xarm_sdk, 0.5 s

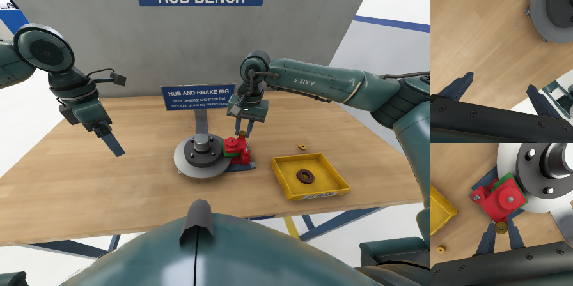R 466 -135 85, 1 0 -100, 40 92 0, 25. L 410 245 142, 0 0 -100, -81 -58 0, 110. Base. Head -5 46. Camera 110 -7 412, 69 -6 -72, -9 -100 0
right.set_servo_cartesian([465.8, -134.6, 84.9, 179.8, 0.5, 156.4])
right.set_gripper_position(193)
left.set_servo_cartesian([410.3, 245.4, 141.9, 179.8, 0.1, -54.3])
left.set_gripper_position(847)
base.move(0.0, 0.0, 0.0)
head.move(-5.1, 46.0)

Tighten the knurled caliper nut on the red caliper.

right.set_servo_cartesian([465.7, -134.4, 83.8, 179.6, 0.0, 95.4])
right.set_gripper_position(103)
left.set_servo_cartesian([410.3, 245.5, 141.9, 179.8, 0.1, -54.3])
base.move(0.0, -0.2, 0.0)
